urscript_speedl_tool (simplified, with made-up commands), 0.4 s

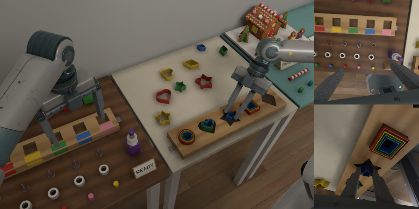R 296 814 626, -35 86 -38, 73 0 -68, 33. L -200 612 417, 0 100 0, 76 0 65, 128. Base. Camera 865, 1 78 63, 100 -2 0

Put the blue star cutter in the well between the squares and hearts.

right: speedl(in_tool([0.002, 0.001, 0.002, 0.00, 0.00, 0.00]), a=5)
right: rq_move(170)
left: speedl(in_tool([0.000, 0.000, 0.000, 0.00, 0.00, 0.00]), a=5)
left: rq_move(0)
set_base([0.000, 0.000, 0.000])
